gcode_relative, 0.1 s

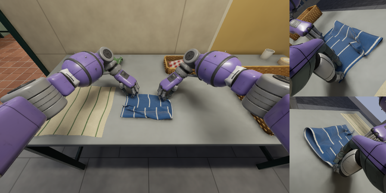R 564 -115 14, -1 3 -100, -37 93 3, 0, tips 16 43 121, 21 57 124, 4 58 124, -12 55 122. L 583 83 15, -1 -3 -100, 32 95 -3, 16, tips 15 -32 124, 21 -63 126, 4 -63 125, -12 -64 121. Base. Head 0 49. Camera 178 0 461, 66 0 -75, 0 -100 0

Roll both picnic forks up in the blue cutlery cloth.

T1 G91 G1 X0.0 Y0.0 Z0.0 A0.0 B0.0 C0.0 S3.5
T1 M100 (thumb) 0.1 -1.7 1.1
T1 M100 (index) 0.2 1.1 1.0
T1 M100 (ring) 0.0 -1.0 0.0
T2 G91 G1 X-0.1 Y0.3 Z2.4 A0.0 B0.0 C0.0 S26.7
T2 M100 (thumb) -0.2 3.2 -0.1
T2 M100 (index) 0.1 -4.5 0.3
T2 M100 (middle) 0.0 -3.5 0.0
T2 M100 (ring) 0.7 -4.3 0.1
